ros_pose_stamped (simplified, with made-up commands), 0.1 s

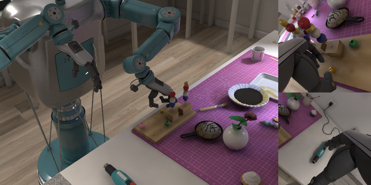R 429 -164 279, 0 0 -100, 100 0 0, 96, tips 15 -12 123, 21 106 124, 4 106 125. L 520 118 41, 0 0 -100, -76 -65 0, 16, tips 17 -25 106, 17 -69 108, 7 -44 75. Camera 1152 -681 828, -56 60 -57, 74 67 -4
right_pose: {position: {x: 0.4294, y: -0.1644, z: 0.2792}, orientation: {x: -0.707, y: -0.707, z: 0.000, w: 0.000}}
right_gripper: {position: 0.0960}
right_thumb: {thumb_x: 0.0150, thumb_y: -0.0120, thumb_z: 0.1231}
right_index: {index_x: 0.0212, index_y: 0.1056, index_z: 0.1243}
right_middle: {middle_x: 0.0040, middle_y: 0.1063, middle_z: 0.1253}
left_pose: {position: {x: 0.5204, y: 0.1176, z: 0.0415}, orientation: {x: 0.909, y: -0.416, z: 0.000, w: 0.001}}
left_gripper: {position: 0.0164}
left_thumb: {thumb_x: 0.0169, thumb_y: -0.0249, thumb_z: 0.1065}
left_index: {index_x: 0.0170, index_y: -0.0689, index_z: 0.1079}
left_middle: {middle_x: 0.0065, middle_y: -0.0437, middle_z: 0.0745}

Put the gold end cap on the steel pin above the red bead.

left_pose: {position: {x: 0.5201, y: 0.1162, z: 0.0275}, orientation: {x: 0.909, y: -0.416, z: 0.000, w: 0.001}}
left_gripper: {position: 0.0095}
left_thumb: {thumb_x: 0.0179, thumb_y: -0.0294, thumb_z: 0.1064}
left_index: {index_x: 0.0179, index_y: -0.0643, index_z: 0.1079}
left_middle: {middle_x: 0.0065, middle_y: -0.0437, middle_z: 0.0746}
